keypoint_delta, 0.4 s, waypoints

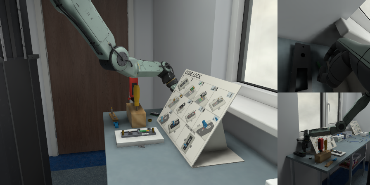R 249 372 1073, 1 100 -1, 92 -1 -40, 10, tips 23 36 129, 23 77 130, 8 52 89, -13 48 80. Base. Camera 398, 0 24 97, 100 1 0

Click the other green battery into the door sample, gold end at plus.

R503505495498501502506500497t500500500i500500500m500500500r500500500 B500500500
